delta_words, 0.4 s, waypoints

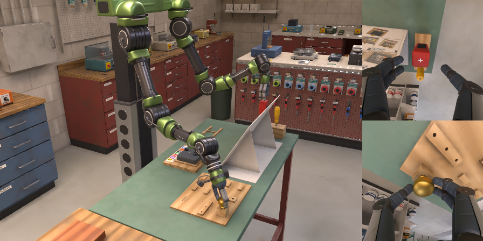R 148 819 1134, 20 98 5, -26 0 97, 38, tips 0 -27 146, 12 28 147, -12 27 147. L 497 646 1952, 3 100 -1, 50 -1 86, 76, tips 0 47 145, 12 -46 146, -12 -46 146. Base. Camera 1760, -1 38 93, 100 3 0

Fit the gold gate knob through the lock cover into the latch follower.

R right 0 close 18t500525490i500479494m500482495 L right 0 open 1t500500500i500500500m500499500 B500500500
